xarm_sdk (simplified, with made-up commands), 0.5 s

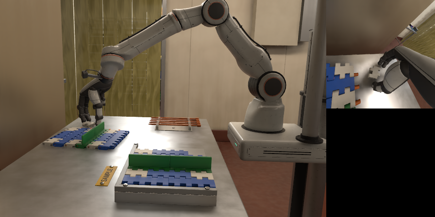R 768 1 23, -1 0 -100, 72 -69 -1, 72, tips 21 19 176, 34 113 178, 9 113 178, -14 57 94, -30 56 85. Base. Camera 420 1213 315, 4 -98 -19, -100 -5 2
arm.set_servo_cartesian([767.9, 0.6, 22.8, -179.7, 0.6, 46.3])
arm.set_gripper_position(450)
arm.move_thumb(21.3, 19.4, 176.4)
arm.move_index(33.8, 112.9, 177.9)
arm.move_middle(9.1, 112.9, 177.9)
arm.move_ring(-14.0, 57.1, 93.8)
arm.move_little(-30.3, 55.5, 85.1)
base.move(0.0, 0.0, 0.0)

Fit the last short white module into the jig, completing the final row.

arm.set_servo_cartesian([768.2, 0.7, 20.2, -179.8, 0.5, 46.2])
arm.set_gripper_position(337)
arm.move_thumb(21.3, 31.4, 176.4)
arm.move_index(33.8, 101.8, 177.9)
arm.move_middle(9.1, 101.8, 177.9)
arm.move_ring(-14.6, 57.1, 93.5)
arm.move_little(-30.0, 56.3, 84.6)
base.move(-0.1, 0.0, 0.0)
